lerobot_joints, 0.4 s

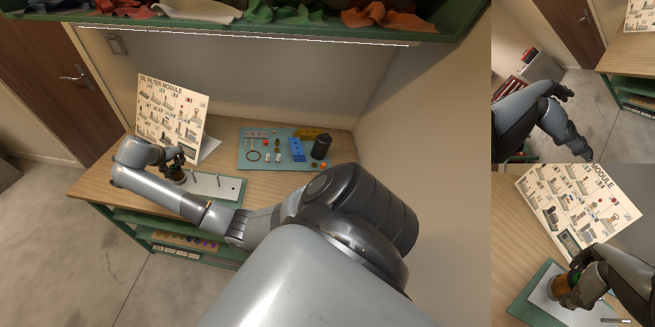R joints 26 -1 -13 86 -32 -104 68, 595 -213 98, -6 -5 -100, 52 -85 1, 55, tips 17 11 124, 27 82 125, 6 82 124, -13 40 66. L joints 20 47 -7 128 39 -97 36, 542 272 254, 0 0 -100, -100 0 0, 96, tips 17 13 122, 29 -106 123, 6 -107 125, -18 -107 121. Torso joints 730. Base. Head -48 48. Camera 103 -58 623, 45 -50 -74, -74 -67 0
{"right_j1.pos": 26.4, "right_j2.pos": -1.2, "right_j3.pos": -13.2, "right_j4.pos": 86.0, "right_j5.pos": -32.2, "right_j6.pos": -104.0, "right_j7.pos": 67.6, "right_grip.pos": 57, "right_thumb_x.pos": 16.9, "right_thumb_y.pos": 10.7, "right_thumb_z.pos": 123.7, "right_index_x.pos": 26.7, "right_index_y.pos": 81.6, "right_index_z.pos": 125.0, "right_middle_x.pos": 5.6, "right_middle_y.pos": 82.1, "right_middle_z.pos": 124.5, "right_ring_x.pos": -13.1, "right_ring_y.pos": 40.2, "right_ring_z.pos": 66.0, "left_j1.pos": 19.8, "left_j2.pos": 47.3, "left_j3.pos": -6.6, "left_j4.pos": 128.2, "left_j5.pos": 39.2, "left_j6.pos": -96.9, "left_j7.pos": 36.2, "left_grip.pos": 100, "left_thumb_x.pos": 16.9, "left_thumb_y.pos": 12.7, "left_thumb_z.pos": 121.9, "left_index_x.pos": 29.1, "left_index_y.pos": -106.0, "left_index_z.pos": 123.5, "left_middle_x.pos": 5.6, "left_middle_y.pos": -106.9, "left_middle_z.pos": 124.6, "left_ring_x.pos": -18.0, "left_ring_y.pos": -107.0, "left_ring_z.pos": 121.0, "t1.pos": 730.1, "forward.pos": 0.0, "left.pos": 0.0, "turn_left.pos": 0.0, "pan.pos": -48.1, "tilt.pos": 48.0}

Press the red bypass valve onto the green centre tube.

{"right_j1.pos": 29.0, "right_j2.pos": -0.5, "right_j3.pos": -11.5, "right_j4.pos": 89.7, "right_j5.pos": -32.3, "right_j6.pos": -108.5, "right_j7.pos": 63.4, "right_grip.pos": 57, "right_thumb_x.pos": 16.9, "right_thumb_y.pos": 10.8, "right_thumb_z.pos": 123.8, "right_index_x.pos": 26.8, "right_index_y.pos": 81.5, "right_index_z.pos": 125.0, "right_middle_x.pos": 5.6, "right_middle_y.pos": 81.6, "right_middle_z.pos": 124.4, "right_ring_x.pos": -13.3, "right_ring_y.pos": 40.3, "right_ring_z.pos": 66.2, "left_j1.pos": 19.9, "left_j2.pos": 47.3, "left_j3.pos": -6.6, "left_j4.pos": 128.3, "left_j5.pos": 39.2, "left_j6.pos": -97.0, "left_j7.pos": 36.2, "left_grip.pos": 100, "left_thumb_x.pos": 16.9, "left_thumb_y.pos": 12.7, "left_thumb_z.pos": 121.9, "left_index_x.pos": 29.1, "left_index_y.pos": -106.0, "left_index_z.pos": 123.5, "left_middle_x.pos": 5.6, "left_middle_y.pos": -106.9, "left_middle_z.pos": 124.6, "left_ring_x.pos": -18.0, "left_ring_y.pos": -107.0, "left_ring_z.pos": 121.0, "t1.pos": 730.1, "forward.pos": 0.0, "left.pos": 0.0, "turn_left.pos": 0.0, "pan.pos": -48.0, "tilt.pos": 48.0}
